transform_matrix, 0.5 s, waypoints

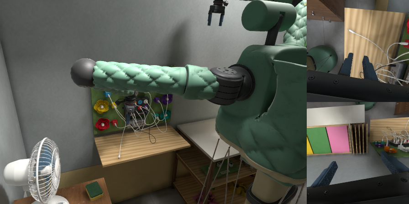R 658 -336 884, 0 0 -100, 0 100 0, 110. L 686 350 257, 4 11 -99, 95 -32 0, 25. Base. Camera -402 910 906, 76 -53 -38, -56 -83 5
right matrix: -1.000 0.001 -0.001 0.658 0.001 1.000 0.000 -0.336 0.001 0.000 -1.000 0.884; gripper: 0.110
left matrix: 0.323 0.946 0.036 0.686 0.939 -0.325 0.110 0.350 0.116 -0.002 -0.993 0.257; gripper: 0.025
base: 0.000 0.000 0.000

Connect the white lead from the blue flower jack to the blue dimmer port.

right matrix: -1.000 0.001 -0.001 0.660 0.001 1.000 -0.001 -0.336 0.001 -0.001 -1.000 0.883
left matrix: -0.310 0.945 -0.104 0.671 0.906 0.327 0.270 0.391 0.289 -0.010 -0.957 0.152
